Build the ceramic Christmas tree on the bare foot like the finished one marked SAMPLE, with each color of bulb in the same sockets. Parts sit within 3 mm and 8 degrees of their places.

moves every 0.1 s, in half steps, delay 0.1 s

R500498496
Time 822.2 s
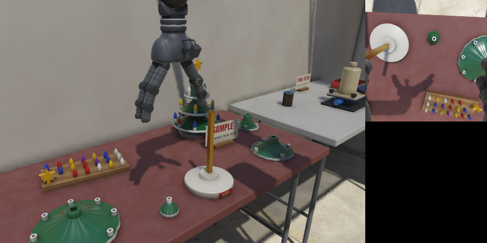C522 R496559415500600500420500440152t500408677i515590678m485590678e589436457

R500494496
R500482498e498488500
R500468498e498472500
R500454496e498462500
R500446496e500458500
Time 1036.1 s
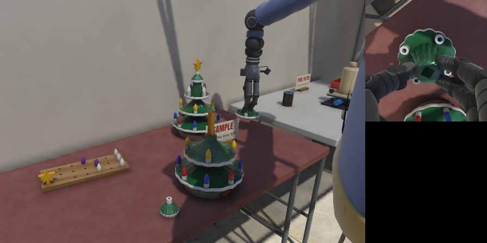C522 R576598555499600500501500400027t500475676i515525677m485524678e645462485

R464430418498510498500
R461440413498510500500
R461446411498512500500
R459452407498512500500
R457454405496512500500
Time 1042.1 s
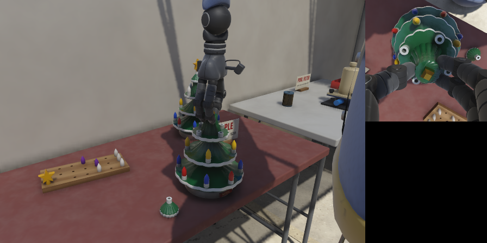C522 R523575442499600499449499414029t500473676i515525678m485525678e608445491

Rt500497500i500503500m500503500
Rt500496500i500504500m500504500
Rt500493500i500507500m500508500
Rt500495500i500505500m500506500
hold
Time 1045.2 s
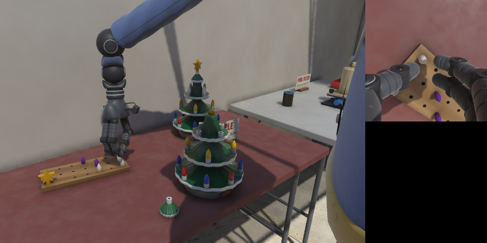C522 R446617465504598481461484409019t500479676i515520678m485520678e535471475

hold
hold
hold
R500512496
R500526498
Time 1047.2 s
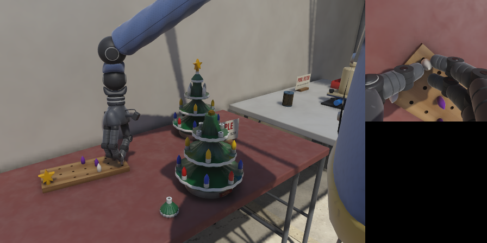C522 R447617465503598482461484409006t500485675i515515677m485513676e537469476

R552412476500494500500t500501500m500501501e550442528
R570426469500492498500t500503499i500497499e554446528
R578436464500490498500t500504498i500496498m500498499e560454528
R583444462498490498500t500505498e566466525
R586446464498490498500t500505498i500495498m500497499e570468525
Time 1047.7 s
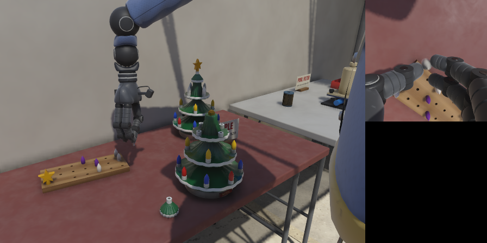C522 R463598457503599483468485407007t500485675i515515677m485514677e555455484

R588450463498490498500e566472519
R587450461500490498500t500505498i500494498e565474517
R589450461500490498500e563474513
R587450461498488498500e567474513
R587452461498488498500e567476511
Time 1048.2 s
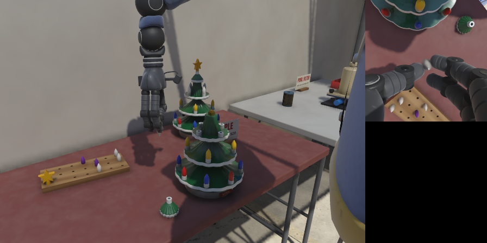C522 R486584448505599483476485404005t500486675i515515677m485511676e575446489

R587452461498490498500e569480509
R583452462500490498500e569480509
R580458464500490498500e558486504
R564472471e546492503
R543496479498496496500
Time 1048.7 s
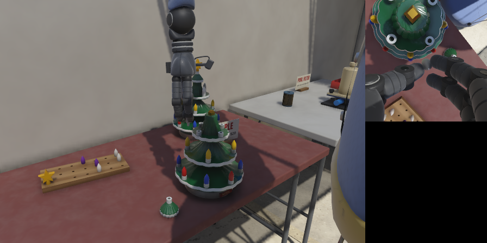C522 R507573438506599484485485402005t500486675i515515677m485511676e592441490

R521506488t500504499i500495499
Rt500501500i500497500m500502501
Rt500500501m500503501
hold
Rt500502499i500496499m500501500
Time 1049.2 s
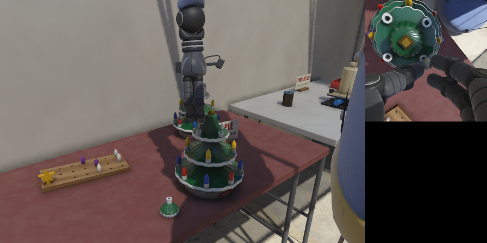C522 R511574437508598483486484402007t500485676i515515678m485513677e593441490

R500500496502500500500m500499500
R498508496506500498500
R498512496t500503499
R498510496504500498500
R502508496
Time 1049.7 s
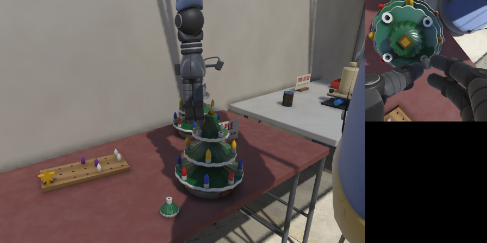C522 R511576436509599485486487402006t500485676i515515678m485513677e589442490

R502508496
R502508498
R500506498
R500504498
hold
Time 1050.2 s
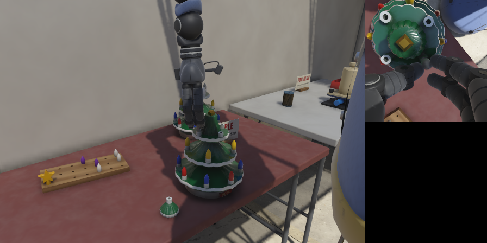C522 R511578436509599486486487402006t500485676i515515678m485513677e588444490

hold
hold
R500500496
R500504496
R500506498
Rt500502499i500497499
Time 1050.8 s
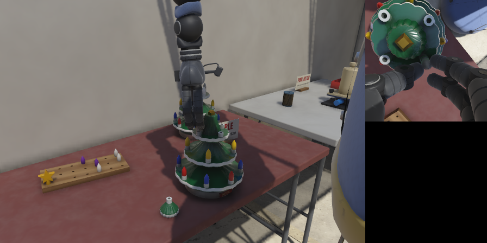C522 R511580436509599486486488402006t500485676i515515678m485513677e588444490

Rt500501500i500499500
Rt500499500i500501500m500501500
R502500496t500497500i500502500m500503500
Rt500496500i500503500m500504500
Rt500496500i500503500
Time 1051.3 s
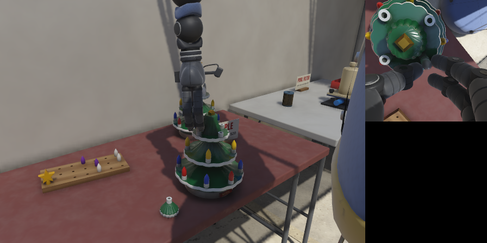C522 R511580436509599486486487402011t500483676i515517678m485515677e588445490

Ri500503500m500503500
Rt500498500m500503501
R500492496m500503501
R500472498
R500452498t500499501e512476497
R496440500e514468497
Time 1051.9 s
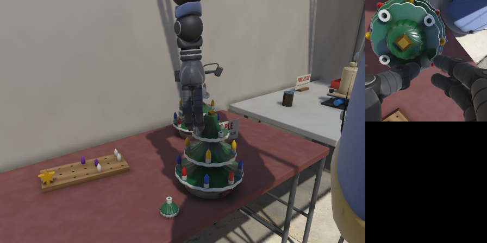C522 R511577436509599486486487402017t500479676i515520678m485519678e590442490

R486444503e508472497
R463472515498504500500e488488497
R440508527498506500500
R424536536500508500500
R419550538500508500500
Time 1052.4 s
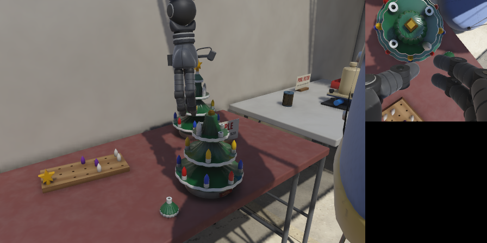C522 R504570440508599485483487402018t500479677i515520678m485519678e586438489

R419554540500508502500e433532491
R421556540500508502500e435534491
R421556538500510502500e435536489
R421556538502510502500e437540489
R421556540502510504500e437542485
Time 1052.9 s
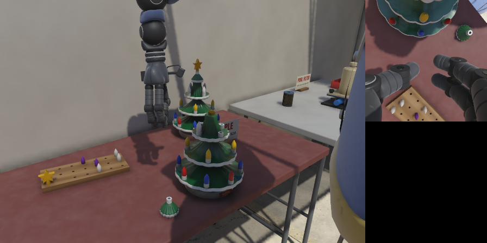C522 R480586453508598483475485404018t500479677i515520678m485519678e564448486

R419556540502508504500e432542481
R419556540500508502500
R419556538500510502500
R421558538502510504500
R421556540502508504500
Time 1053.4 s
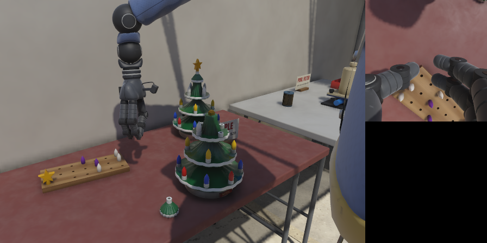C522 R459602464506598482467485407018t500479677i515520678m485519678e546460480

R425554538502508504500e425552463
R430554533502508502500e429554457
R453548522502506502500e445548466
R475536510
R492520505
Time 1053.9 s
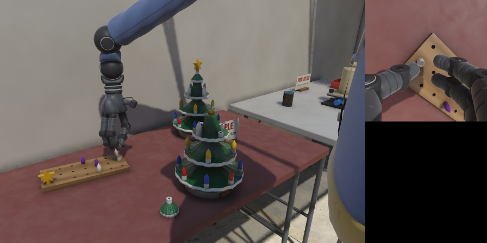C522 R442616473504598481462484409018t500479677i515520678m485519678e531471472

hold
hold
hold
R500510498
R500524498
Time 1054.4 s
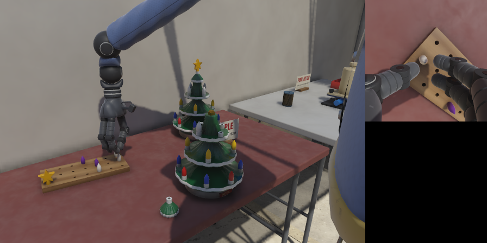C522 R442618474503598482462485409018t500479677i515520678m485519678e530473472

R500534498
R500530498t500501500i500499500
R502520498500502502500t500504499i500497499m500499500
R502510498t500502500i500498500
Ri500499500
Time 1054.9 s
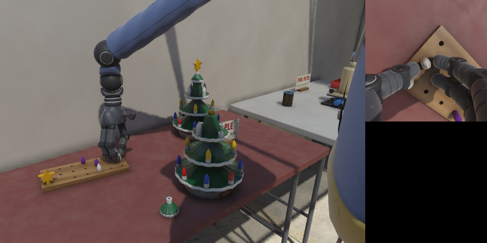C522 R441626474503598482461484409015t500481676i515518678m485519678e529478471

R502502496
Rt500503500i500496500m500497500
Rt500504500i500495500m500496500
Rt500504500i500495500
Rt500499501i500499500m500496501
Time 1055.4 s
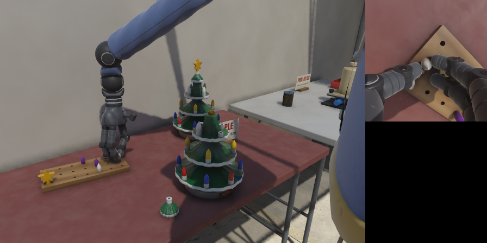C522 R441626474502598482461485409009t500484676i515515678m485516678e529478471

Rm500496500
Ri500500499m500495500
Rt500499500m500495500
Rm500495500
Rt500502499i500497499m500500499
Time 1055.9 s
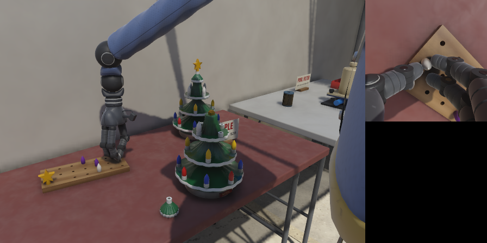C522 R441626474502598482461485409007t500484676i515516678m485510678e529478471

Rt500505498i500495498m500499498
Rt500508498i500493498m500497498
Rt500508498i500493498
R502494496t500506498
R502474496i500491497m500498499
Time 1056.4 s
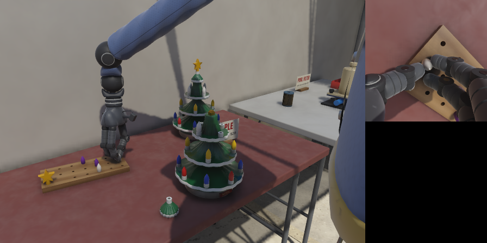C522 R441626474502598482461484409001t500487675i515516678m485506676e529478471

R504448496t500505498
R516424497
R536416495500504498500e540444525
R562420495500508498500
R582432496500510500500
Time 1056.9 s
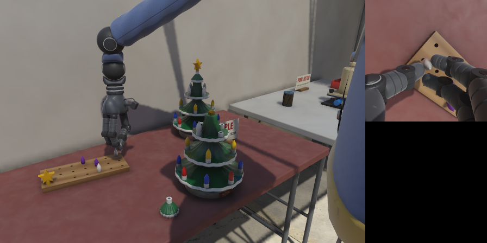C522 R446610473502598483459485410001t500487675i515516678m485505675e540465478

R596440495500512500500
R598444493498512498500
R597446489498512498500e597468533
R597448485498512498500e598468529
R597444477498512498500
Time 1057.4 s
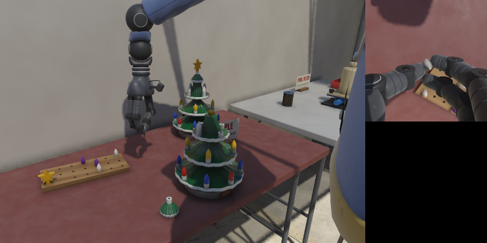C522 R469597472500599483451485414001t500487676i515516678m485505675e564457487

R596446473498512498500
R594444467500514498500
R592446463500514498500e597480511
R589446457498512498500e591480505
R587448453498512498500e592484503
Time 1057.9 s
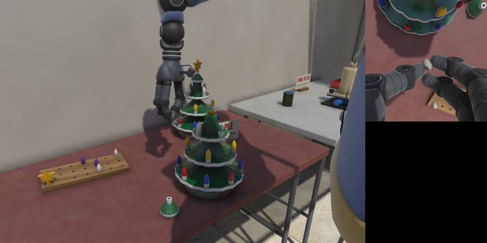C522 R494583464497599483441485421001t500487676i515515678m485505675e592451491

R581452454498512498500
R573460458498510498500
R554480470498506498500
R535502479500504498500
R515508489
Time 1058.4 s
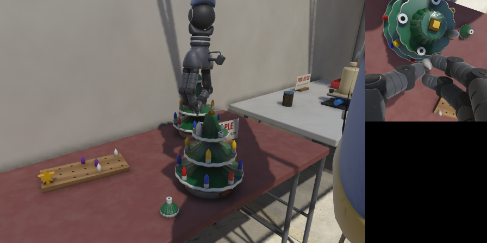C522 R514573453496598483433484427001t500487676i515515678m485505675e615449491

R504502496498500498500
R500496498498500498500
hold
R502498496
R500504498498500498500
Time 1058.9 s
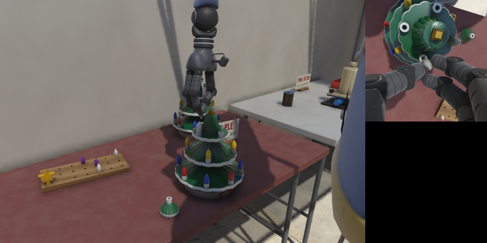C522 R515574453497598482433485428001t500487676i515515678m485505675e615449491

R498510500496500498500
R498512500
R502510500
R502508498
R502506496
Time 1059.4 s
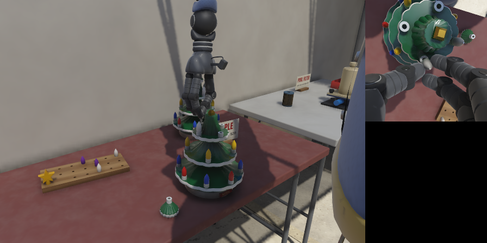C522 R515577453497598480433484428001t500487676i515515678m485505675e614451491

R500506496
R500506496e492498499
Re498496500
R500498498i500490496
hold
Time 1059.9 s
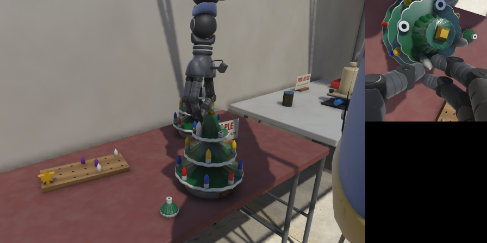C522 R515579453497598480433484428001t500487676i515515678m485505675e613450491

hold
R502500496
R500504496
R500504498
R500502498t500504498i500493497
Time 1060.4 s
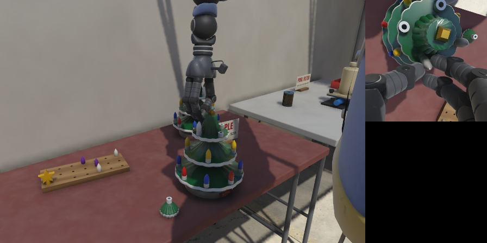C522 R515580453497598480433484428001t500487676i515515678m485505675e613451491

Rt500501499i500497499
Rt500499500i500501500m500501500
Rt500498500i500502500m500503500
Rt500497500i500503500m500504500
Rt500496500i500504500m500505500
